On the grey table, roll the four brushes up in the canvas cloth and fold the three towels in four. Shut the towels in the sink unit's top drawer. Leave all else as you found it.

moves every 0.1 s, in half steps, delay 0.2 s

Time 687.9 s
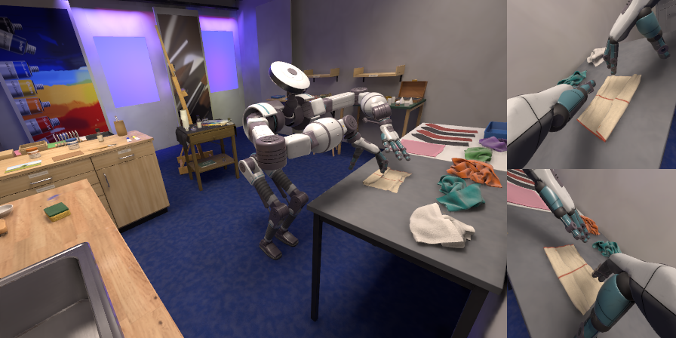C524 R636631512500600500594500467119t522486652i530630654m506630655e514578455 L681631550500600498481502598033t573373592i537327625m507310626e692569691

Rt571577479i505538476m500533491
Rt550602454i506537473m500544481
Rt497601443m500538476
Rm500520485 Li500496495
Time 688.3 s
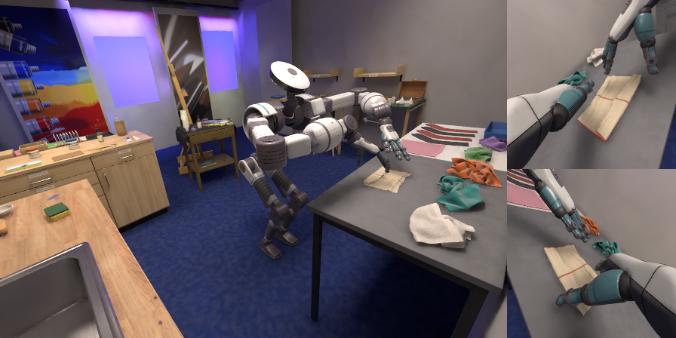C524 R636631512500600500594500467082t599562632i535662635m506666645e514578455 L681631550500600498481502598033t573372592i537327625m507310626e692569691

Ri501507493m501510490
Rt488508496i501506493
Ri501506492m500503497 L500502502
R500506506500500498500 L496506502496500500500
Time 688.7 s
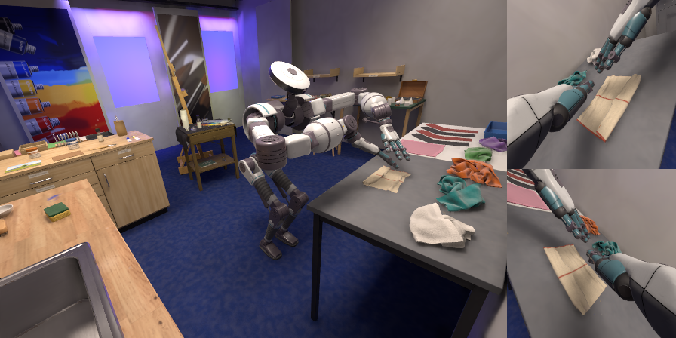C524 R636631512500600500594500467034t575626593i537673625m506688627e514578455 L681631550500600498481502598034t573372592i537326624m507310626e692569691

R497512512498500494500 L490512503494500500500i501496495
R497522520495500488500t500501499 L481522507488500497500
R494530526493500483500 L475530510482500497500
R492542533493500479500t500501499 L469542512478500496500i500497496
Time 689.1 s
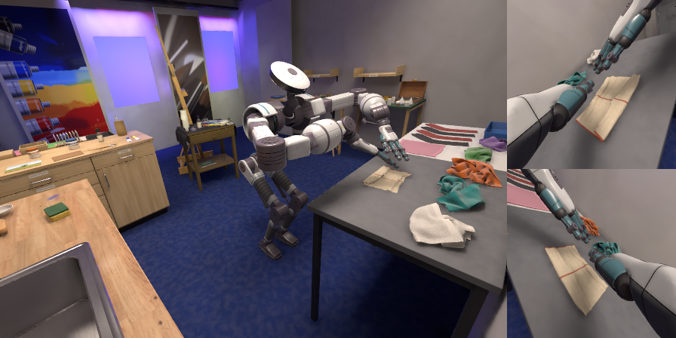C524 R636632513503600499594497467034t572627593i537673625m506690626e514580455 L679633550500600495481505598034t573372592i537325623m507310626e692570692

R489550535492500475500e488558503 L469552514474500494500
R487558535492500473500t501500499e484570505 L469560514472500494500i500498497
R488562533492500473500t501500500e481578509 L471562516472500496500i501497496
R488560527492500475500t500500499e477580510 L475560516474500496500
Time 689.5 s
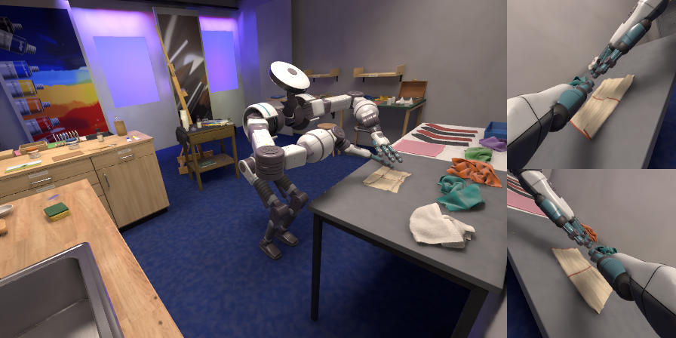C524 R635643520521597493592478467033t573628592i537673624m506690626e511593456 L673644552505597476482524595034t573372592i537325622m507310626e687578702

R486554521492500477500t499500500e475574512 L481554515476500494500
R487554517493500481500t496501500e475568512 L485554513480500497500i500498497
R489552515495500488500t494503501e481558513 L487552511486500497500
R491548511497500492500t497502500e485546513 L491546509492500497500
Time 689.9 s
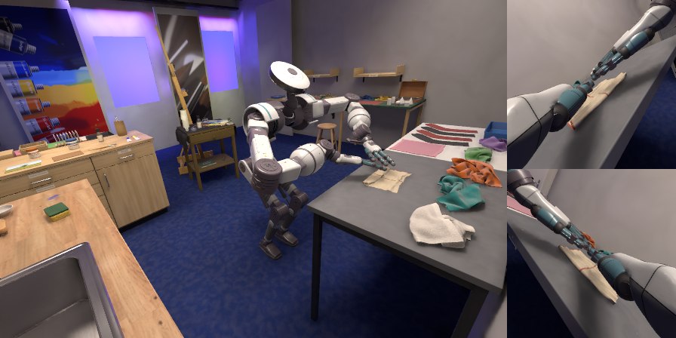C524 R633654525537592487587461469034t575627592i537673624m506690626e506608458 L668655555507592460482540590034t573372592i538324622m507310626e684583708

R493538508 L493536508
R496524504t502499500 L498524504498500500500
R498512502
L500502500
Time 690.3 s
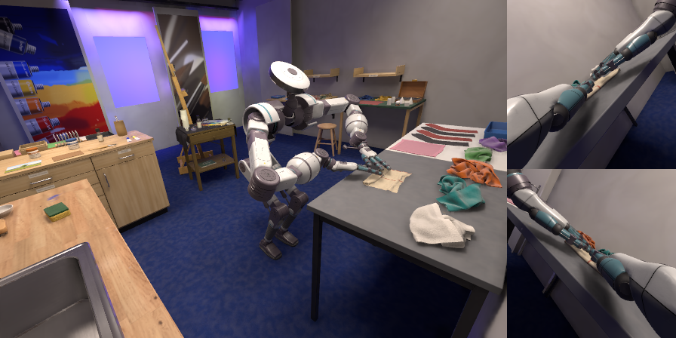C524 R631662527540590486585457470033t572628592i537673624m506690626e504615460 L666662556508590457483544588034t573372592i537326623m507310626e684584708

R500500500
hold
R500500500 L502502500
R500506500 L502508500
R500512500 L500512500
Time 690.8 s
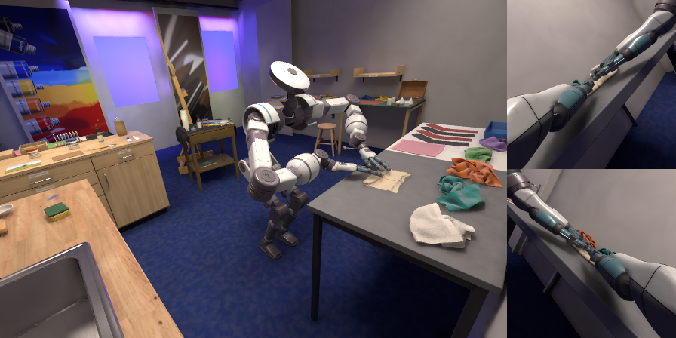C524 R631663527540591486585458470033t573628592i537673624m506690626e504616460 L666663557508590457483544588034t573372592i537326623m507310626e684585707

R500514500 L500512498
R500512500 L500510498
hold
Ri501504495 Li501496495
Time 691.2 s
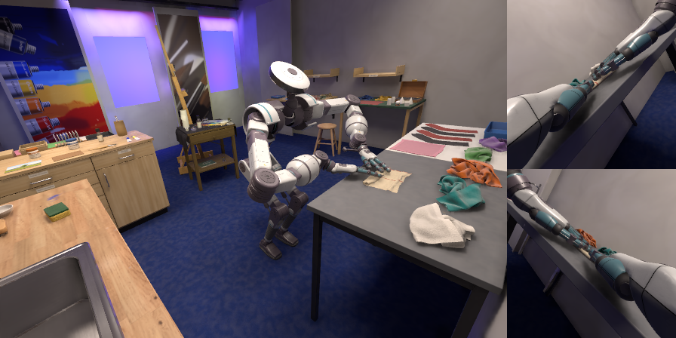C524 R631665527540591486585458470033t573628592i537674624m506690626e504618461 L667665556508590456483544588034t573372592i537325623m507310626e684585706

Ri501504494 Li501496494
Ri501504494 Li501496493
Ri500500499 Li500498496
hold
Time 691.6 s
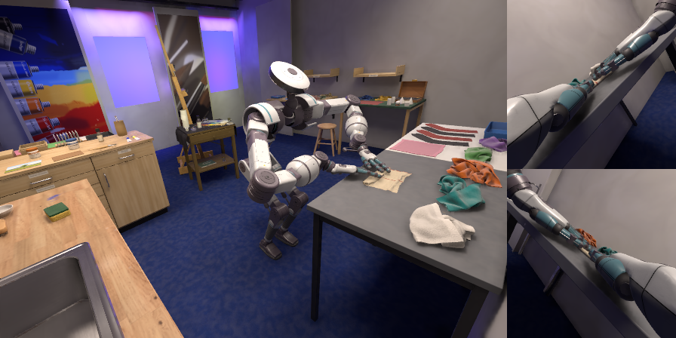C524 R631665527540591486585458470034t573628592i537675623m506690626e504618461 L667666556508590456483544588035t573372592i538323621m507310626e684585706

R502502500i500500499
Ri500505493
Ri501506492 L500502500
Ri501506491 Li500497496
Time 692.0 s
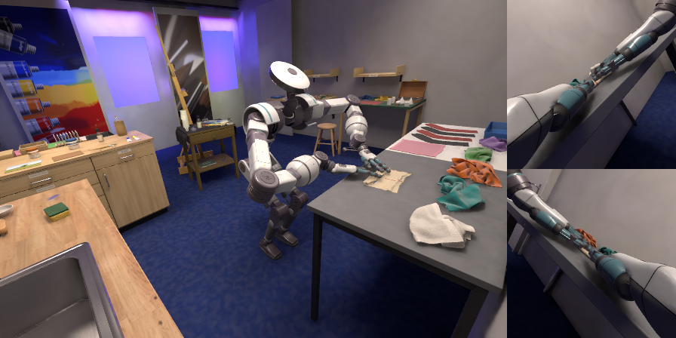C524 R631665527540590486585457470033t573628592i537673625m506690626e504618461 L667666556508590456483544588035t573372592i537323621m507310626e684585706

Ri501502495 Li501497495
Ri500501498 Li501497494
Ri500500499 Li501498496
R500502500 L500502500i500498496
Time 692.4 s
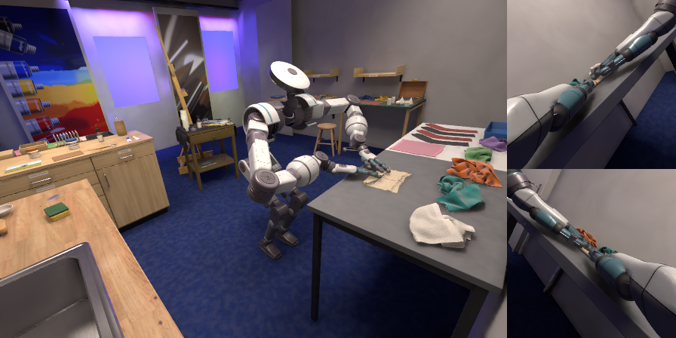C524 R631666527540591486585458470035t573628592i538677620m506690626e504618461 L667666556508590456483544588035t573372592i537323621m507310626e684585706

R502504498 L500504498i500497495
R506504494 L504506494i500497495
R511502489e502492496 L511504489i501497494
R511502487e502488494 L513504485i501496492
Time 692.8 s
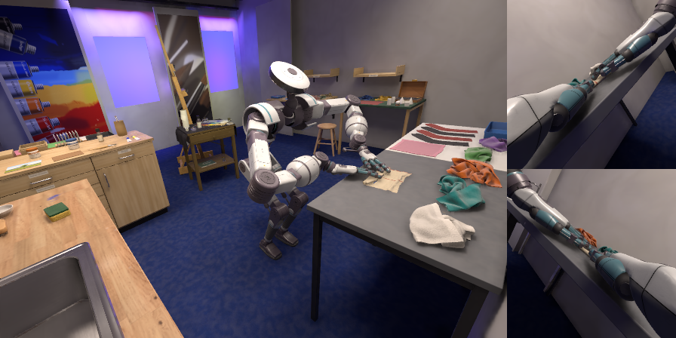C524 R632666527540591486585458470035t573628592i538677619m506690626e504618461 L667666556508590456483544588035t573372592i537323620m507310626e685585706

R511502485 L515502485i501495491
R513502485 L513502485i500499498
R513500485 L511500485i500503505
R513500487 L511502485i499504506
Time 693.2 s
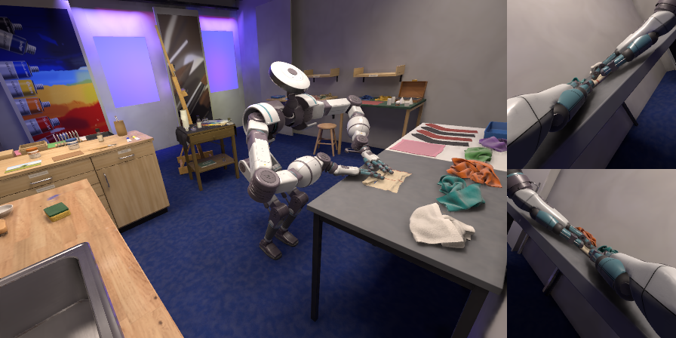C524 R634667524540591486585458470035t573628592i538677619m506690626e504617461 L669667553508590457483544588037t573372592i538319613m507310626e686586704

R513500485 L513500487i500503504
R513500485 L513500487
R511502485 L513500485i500501501
R511502487 L513500485
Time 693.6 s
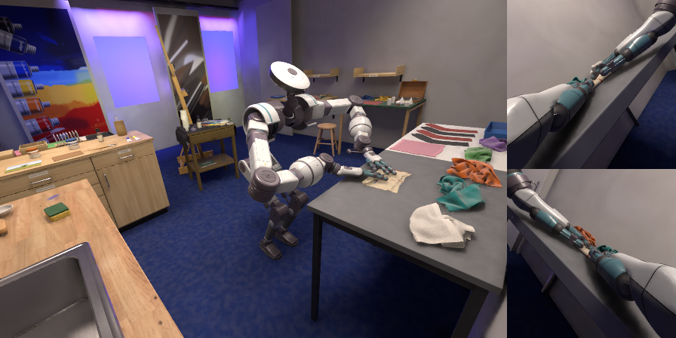C524 R637667521540591486585458470035t573628592i538677619m506690626e505616460 L672667550508590457483544588035t573372592i538322619m507310626e688586701

R513502485e504490496 L513502485
R513502485 L513502485e509494481
R513502487 L513502487
L509502491
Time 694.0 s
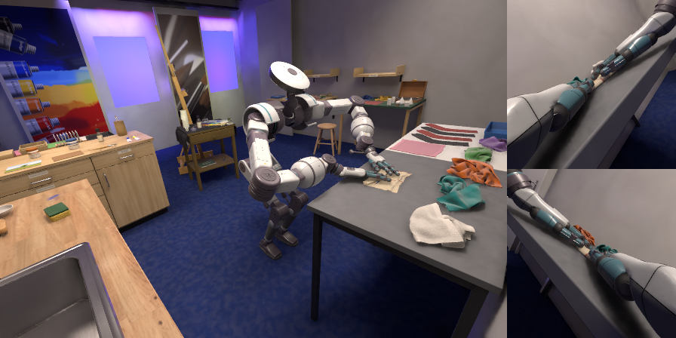C524 R640667517540591486585458470035t573628592i538677619m506690626e505614460 L675667547507590456483544588035t573372591i538323619m507310626e689586697

R502500496
hold
hold
R500490500 L500492500t499501502
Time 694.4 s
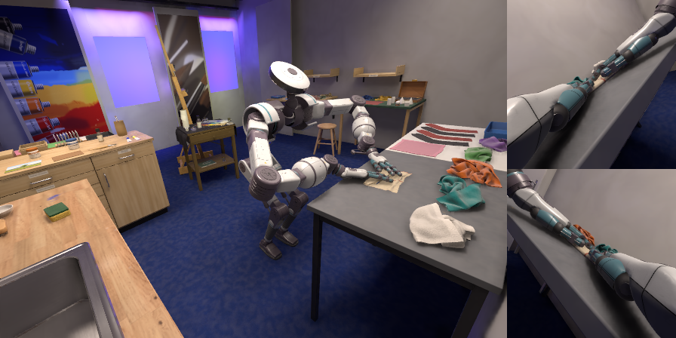C524 R641667516540591486585458470035t573628592i538677619m506690626e505614460 L676667546507590456483545588034t573372591i538323619m507310626e690585696

R500480500 L500482500
R500474500 L500476500
R498476504 L498478504t500500499
R489486513 L489486513
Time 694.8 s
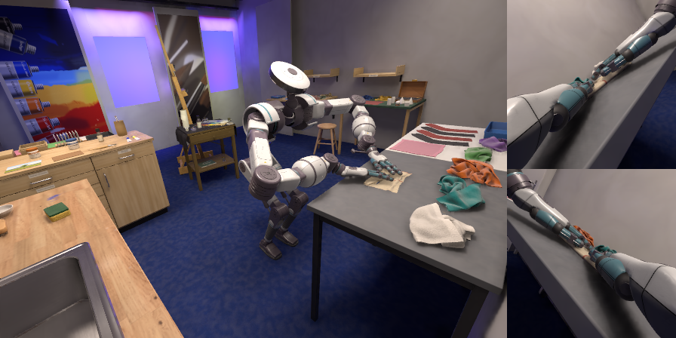C524 R641664516540591486585458470035t573628592i538677619m506690626e505613459 L676664546508590456483544588035t572372593i538323619m507310626e690584697

R480494525e498500498 L478496524
R474500530e498504500 L474502530t501500500
R476500528 L476502530
R485502519 L485500519
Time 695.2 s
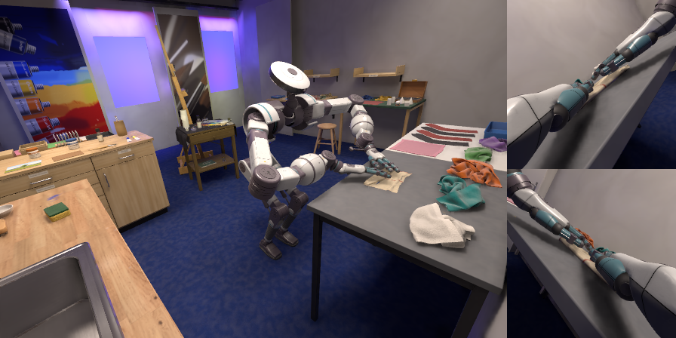C524 R638662520540590486585457470035t573628592i538677619m506690626e505612459 L673662549508590457483544588035t572372592i538323619m507310626e688584700

hold
hold
hold
L504492494504500500500
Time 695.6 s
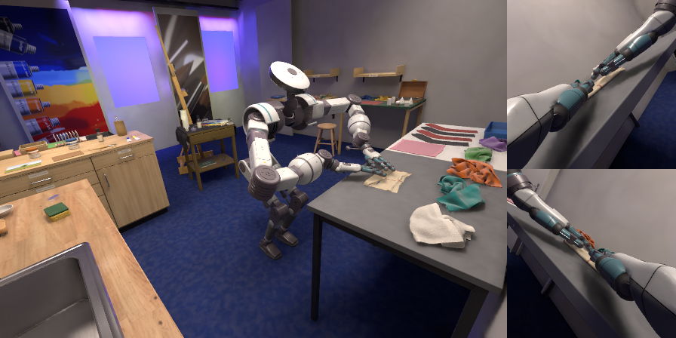C524 R635662523540591486585458470035t573628592i538677619m506690626e505614460 L670662552508590457483544588035t573372592i538323619m507310626e686584704

L511482489508498503500
L518470479512496503500
L524462472516496503500
L533448464522494506500e526460452
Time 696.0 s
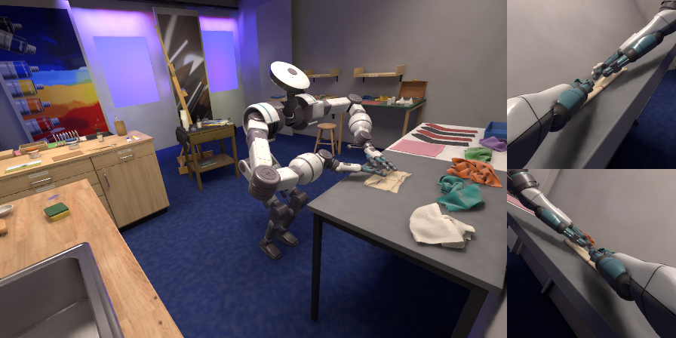C524 R635662523540591486585458470035t573628592i538677619m506690626e505614460 L672660551507591460481541589035t573372592i538323619m507310626e687583703

L539440461525494508500e528446440
L539436459525494508500e529440434
L539436457526492506500e525450434
L541436457528492506500e523454427
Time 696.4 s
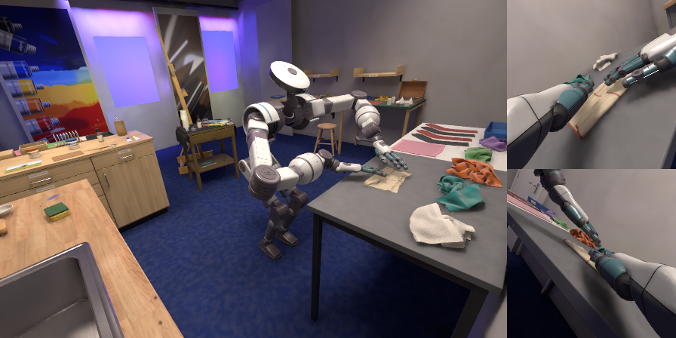C524 R635662523540591486585458470035t573628592i538677619m506690626e505613460 L680648543504597477476523594035t573372592i538323619m507310626e693573690

L539438459527492508500
L535444462524494506500
L528452468518494505500
L522466478514496503500
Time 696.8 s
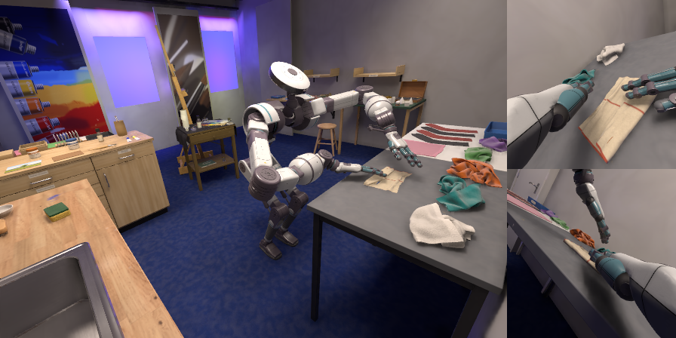C524 R635662523540591486585458470035t573628592i538677619m506690626e505614460 L688635535500600495470504595035t573372592i538323619m507310626e697563676

L515476485510496503500
L507488492
hold
hold
